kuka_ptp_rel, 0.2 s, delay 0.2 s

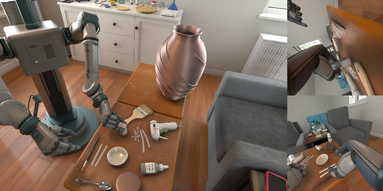R joints 127 6 9 65 -128 31 147, 759 -76 130, 13 74 -66, 99 -16 1, 23, tips 15 18 122, 15 77 123, 6 36 87, -9 31 78, -18 32 70. L joints 126 3 22 84 23 40 -127, 751 126 58, 67 60 -44, -67 74 0, 5, tips 15 -28 122, 15 -64 123, 6 -33 75, -8 -29 68, -17 -31 59. Torso joints 527. Camera 1169 -124 661, -57 49 -65, 62 78 5

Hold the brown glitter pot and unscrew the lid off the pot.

R: PTP_REL {A1 0.07, A2 0.09, A3 0.05, A4 0.12, A5 0.03, A6 -0.03, A7 -0.10}
R: GRIP(23.8)
L: PTP_REL {A1 -0.79, A2 0.21, A3 0.05, A4 -0.35, A5 -1.48, A6 0.49, A7 1.03}
L: GRIP(0.0)
L: SET_thumb({thumb_x 1.6, thumb_y -20.4, thumb_z -7.7})
L: SET_index({index_x 2.6, index_y 20.6, index_z -5.6})
L: SET_middle({middle_x 0.0, middle_y 0.8, middle_z 0.2})
L: SET_ring({ring_x 0.1, ring_y -0.3, ring_z 0.2})
L: SET_little({little_x 0.1, little_y 0.0, little_z 1.4})
